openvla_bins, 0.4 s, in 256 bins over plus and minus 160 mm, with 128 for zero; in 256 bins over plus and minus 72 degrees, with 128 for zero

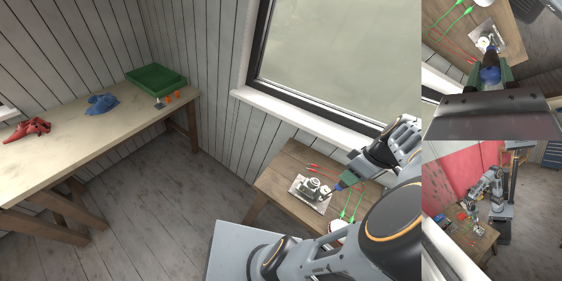R 431 111 481, 1 65 76, -91 33 -27, 31. Base. Head 12 49. Camera 1476, 0 -66 -75

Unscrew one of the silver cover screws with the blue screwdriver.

130 128 128 128 68 59 59 128 128 128 128 128
